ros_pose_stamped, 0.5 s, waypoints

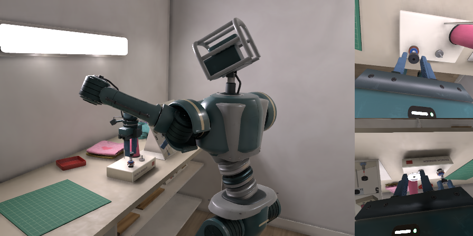R 366 44 134, 41 33 -85, -62 78 0, 31. L 400 209 122, 0 0 -100, 33 -94 0, 36. Base. Camera -648 864 553, 73 -65 -21, -66 -75 3
right_pose: {position: {x: 0.3664, y: 0.0438, z: 0.1336}, orientation: {x: -0.316, y: 0.909, z: 0.090, w: 0.258}}
right_gripper: {position: 0.0314}
left_pose: {position: {x: 0.4004, y: 0.2091, z: 0.1216}, orientation: {x: 0.986, y: 0.168, z: 0.000, w: 0.000}}
left_gripper: {position: 0.0355}
base: {forward: 0.0000, left: 0.0000, turn_left: 0.000}

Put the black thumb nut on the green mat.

right_gripper: {position: 0.0277}
left_pose: {position: {x: 0.4004, y: 0.2092, z: 0.1216}, orientation: {x: 0.985, y: 0.171, z: 0.000, w: 0.000}}
left_gripper: {position: 0.0215}
base: {forward: 0.0001, left: 0.0002, turn_left: -0.001}
